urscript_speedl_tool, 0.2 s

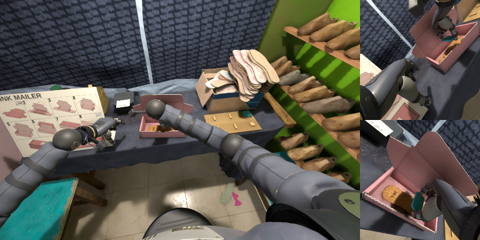R -84 546 448, 10 99 0, -2 1 100, 31, tips 15 16 124, 15 78 125, 7 45 63, -10 43 56, -22 42 51. L -294 530 369, 9 96 26, -31 27 -91, 61, tips 15 5 124, 15 -99 126, 6 -44 75, -10 -40 66, -21 -39 59. Base. Head -10 50. Camera 1377, 0 77 64, 100 0 0

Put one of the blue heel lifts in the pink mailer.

speedl(in_tool([0.027, 0.016, 0.107, 0.00, 0.00, 0.00]), a=5) # right
rq_move(213) # right
set_thumb([0.000, 0.000, 0.000]) # right
set_index([0.000, 0.000, 0.000]) # right
set_middle([0.000, 0.000, 0.000]) # right
set_ring([0.000, 0.000, 0.000]) # right
set_little([0.000, 0.000, 0.000]) # right
speedl(in_tool([0.000, 0.000, 0.000, 0.00, 0.00, 0.00]), a=5) # left
rq_move(93) # left
set_thumb([0.000, 0.000, 0.000]) # left
set_index([0.000, 0.000, 0.000]) # left
set_middle([0.000, 0.000, 0.000]) # left
set_ring([0.000, 0.000, 0.000]) # left
set_little([0.000, 0.000, 0.000]) # left
set_base([0.000, 0.000, 0.00])
set_head([0.00, 0.00])
